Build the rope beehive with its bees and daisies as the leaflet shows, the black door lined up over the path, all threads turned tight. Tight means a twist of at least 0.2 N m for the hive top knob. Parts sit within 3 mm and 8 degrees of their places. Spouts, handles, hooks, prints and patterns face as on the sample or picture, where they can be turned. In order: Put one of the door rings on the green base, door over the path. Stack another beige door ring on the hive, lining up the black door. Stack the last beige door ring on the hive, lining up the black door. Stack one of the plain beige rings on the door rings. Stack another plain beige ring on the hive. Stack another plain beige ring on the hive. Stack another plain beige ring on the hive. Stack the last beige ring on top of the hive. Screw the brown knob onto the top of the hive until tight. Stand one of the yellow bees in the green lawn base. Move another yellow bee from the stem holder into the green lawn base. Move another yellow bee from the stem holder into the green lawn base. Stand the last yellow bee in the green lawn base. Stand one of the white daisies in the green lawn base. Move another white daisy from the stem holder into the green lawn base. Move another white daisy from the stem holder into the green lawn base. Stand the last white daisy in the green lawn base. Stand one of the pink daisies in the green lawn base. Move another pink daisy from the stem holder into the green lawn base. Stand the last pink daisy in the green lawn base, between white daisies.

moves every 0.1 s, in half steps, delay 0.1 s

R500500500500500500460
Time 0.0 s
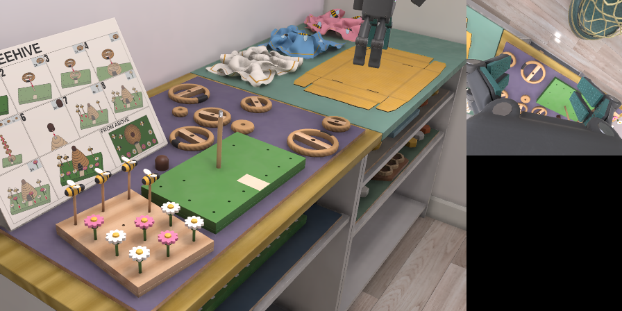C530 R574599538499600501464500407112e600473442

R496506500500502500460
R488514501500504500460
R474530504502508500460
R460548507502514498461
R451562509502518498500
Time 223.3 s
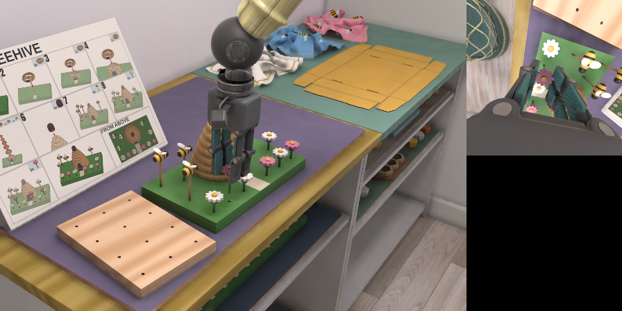C530 R503635482499600500421499562028e581485479

R502516498
R502520498502498498500
R500518498
R498516500
R500514500
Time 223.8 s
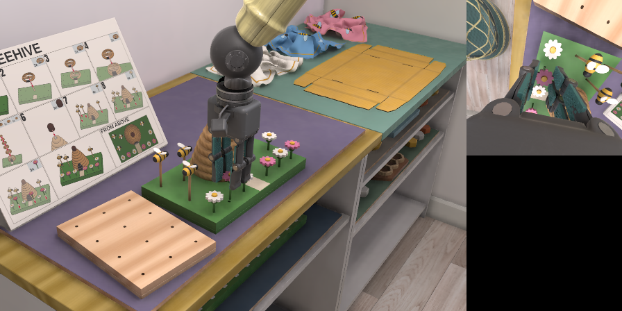C530 R503639481500600501421500561028e577487477

R500510500
hold
hold
hold
R502510498
R502518498e490508507
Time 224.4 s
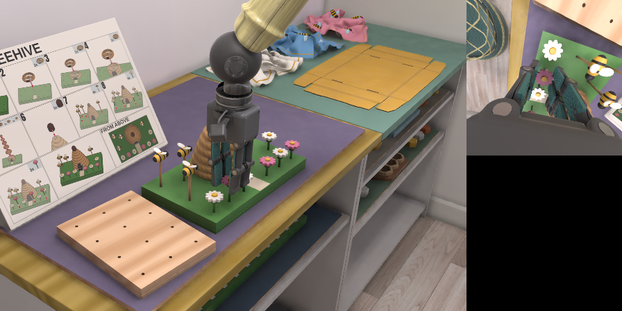C530 R503641482500600501421499561028e576488477

R500522498
R500524500
hold
R502510498
hold
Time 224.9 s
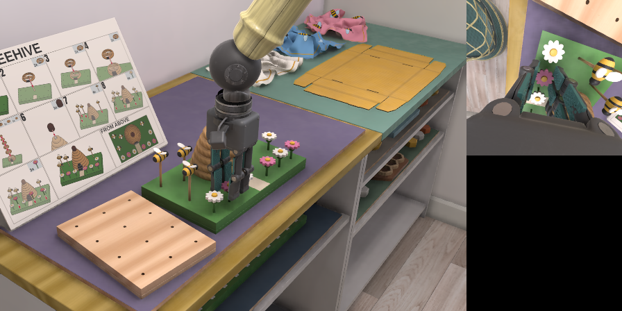C530 R503644482500600502421499561028e574489477

hold
R502506500500500500511
R502502500
R500498498
hold
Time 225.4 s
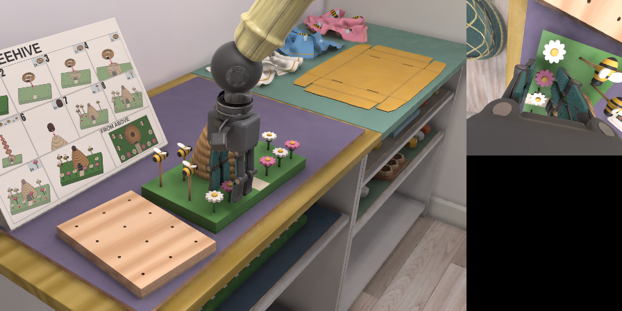C530 R503644482500600502421499561039e574489477

hold
hold
hold
hold
R500486500
R500470500
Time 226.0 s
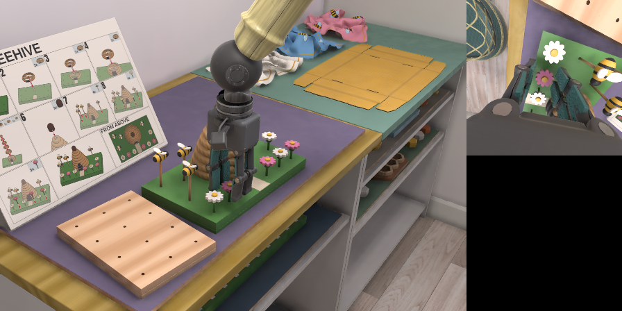C530 R503643481500600502421499561039e575488477

R500444500
R500422500e553466506
R502404502
R506398504
R515400509
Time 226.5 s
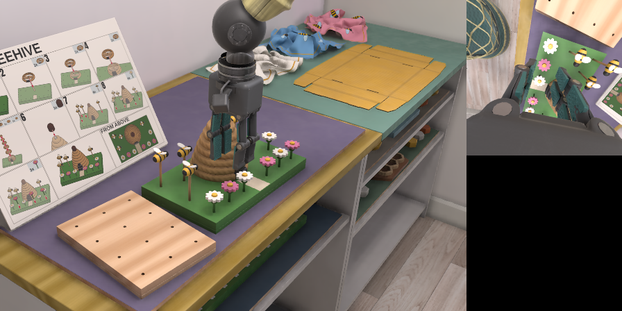C530 R504622482499600502421498561039e589479476

R525406520e579468513
R541416535e584470522
R553428546e584474524
R559446548e580478524
R559462548
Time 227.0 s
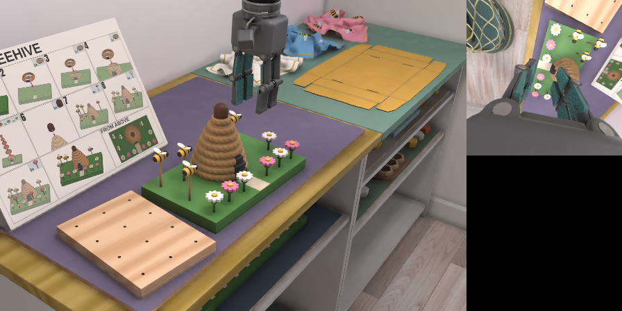C530 R516600491499600501421498561039e612471481

R547480539
R530490526
hold
R502500502
hold
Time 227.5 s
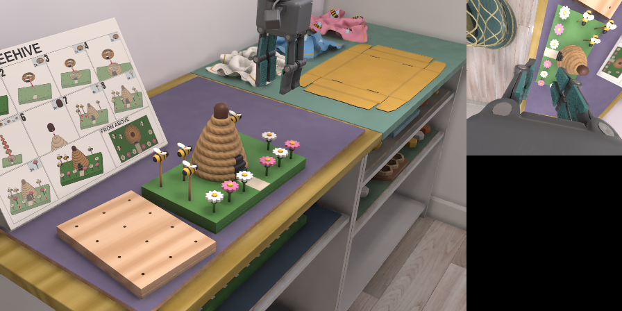C530 R523597497499600501421499561039e620470483

hold
hold
hold
hold
hold
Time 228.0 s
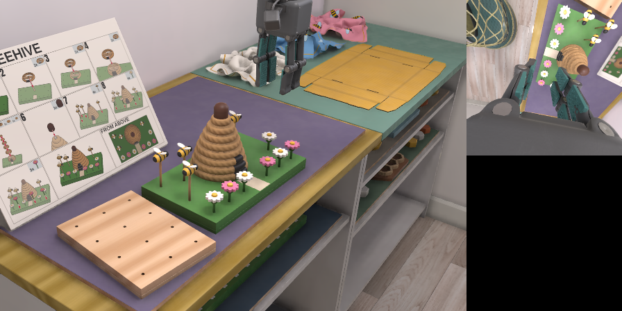C530 R523597497500600502421499561039e620470483

hold
hold
hold
hold
hold
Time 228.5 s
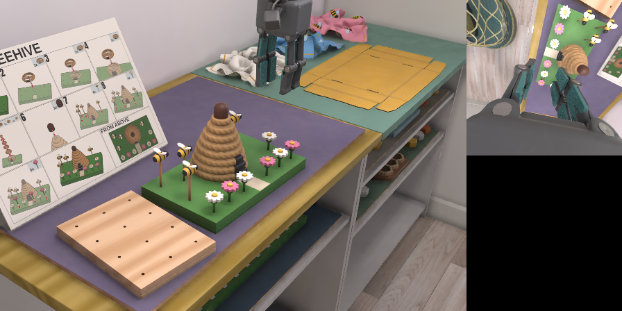C530 R523597497500600502421499561039e620470483

done
